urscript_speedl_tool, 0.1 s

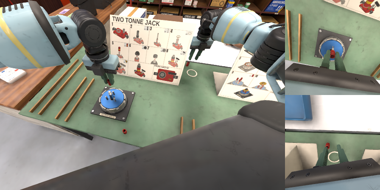R 320 416 557, 0 100 -1, 100 0 2, 30. L -143 341 298, -1 100 0, 98 1 -19, 15. Base. Camera 478, 0 83 55, 100 0 0

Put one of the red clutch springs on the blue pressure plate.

speedl(in_tool([-0.007, -0.085, 0.055, 0.04, 0.00, 0.04]), a=5) # right
rq_move(186) # right
speedl(in_tool([-0.032, 0.017, 0.100, -0.04, 0.01, 0.00]), a=5) # left
rq_move(237) # left
set_base([0.000, 0.000, 0.00])
